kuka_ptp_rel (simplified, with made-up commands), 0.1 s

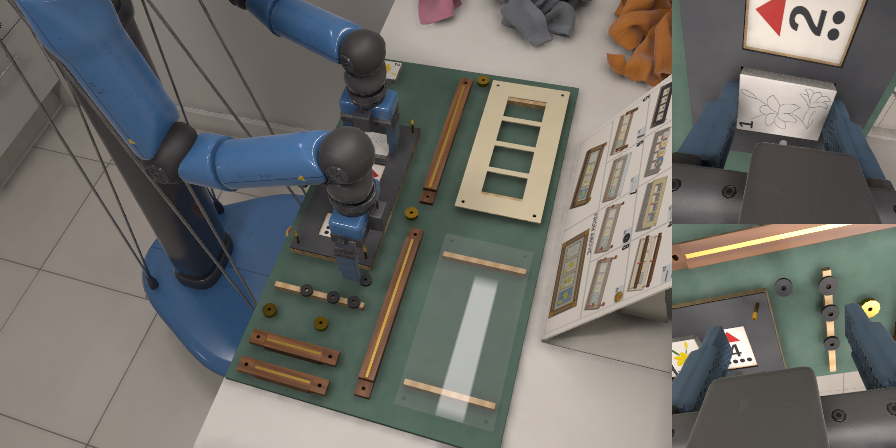R joints 3 5 109 0 -114 -3, 456 -232 120, 0 0 -100, 0 -100 0, 94. L joints -30 -1 102 -1 -101 -60, 383 45 42, 0 2 -100, -100 -1 0, 69. Torso joints 741. Base. Camera 725 -796 1074, -28 51 -82, 94 33 -11

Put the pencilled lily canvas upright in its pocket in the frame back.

L: GRIP(78.9)
